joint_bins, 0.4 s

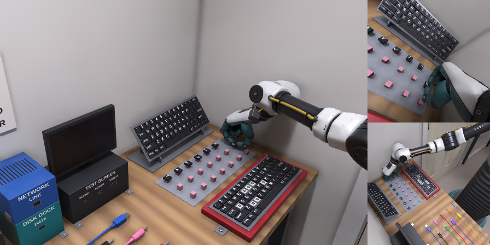R joints 33 38 49 45 -52 -23, 530 -574 811, 0 0 -100, 100 -10 0, 5, tips 18 32 107, 18 59 109, 7 44 74, -10 40 66, -21 39 59. Torso joints 377. Base. Camera 202 226 1360, 47 -73 -49, -82 -56 5

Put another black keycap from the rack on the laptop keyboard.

124 130 137 128 124 134 0 128 129 126 129 128 126 128 128 126 128 128 126 129 128 126 128 128 128 128
